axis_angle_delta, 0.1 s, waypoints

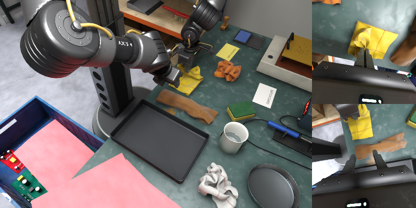R 359 -134 143, 0 47 -88, 100 0 0, 51. L 347 41 62, -1 7 -100, -1 -100 -7, 3. Base. Camera 637 -634 741, -35 51 -79, 83 56 0

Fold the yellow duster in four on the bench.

right position: 0.3 -0.1 0.1
left position: 0.0 -0.7 -0.5; rotation: -0.31 -0.92 -0.24 0.4; gripper: 0.0
base: 0.0 0.0 0.0
